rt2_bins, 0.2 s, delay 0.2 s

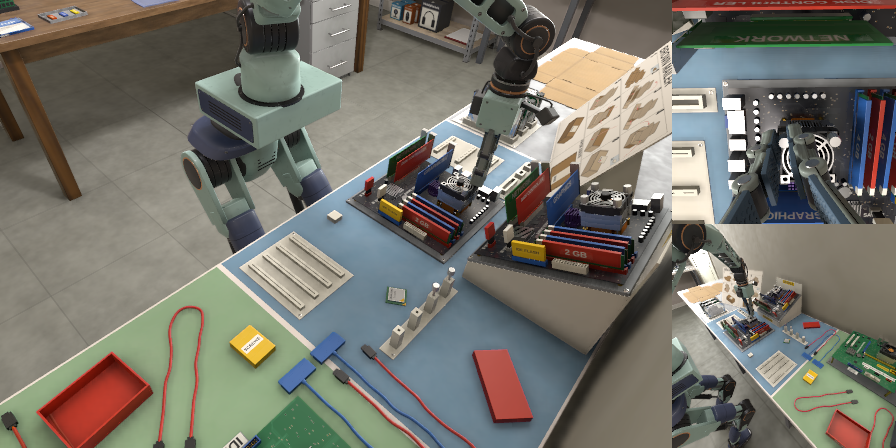R 504 135 96, 1 0 -100, 25 -97 0, 10. Base. Camera 771 -612 630, -47 55 -69, 73 68 5

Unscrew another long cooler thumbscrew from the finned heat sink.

0 128 128 128 128 128 42 209 128 128 128
